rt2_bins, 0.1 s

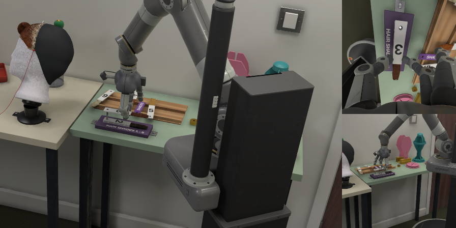R 542 145 80, 7 -6 -100, 84 -54 9, 21, tips 0 -27 176, 30 99 175, 0 17 178, -30 99 175. Base. Camera -1078 771 1059, 78 -39 -49, -40 -91 9

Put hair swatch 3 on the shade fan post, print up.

0 128 128 126 128 128 128 245 128 128 128 128 128 128 128 128 128 128 128 128 128 128 128
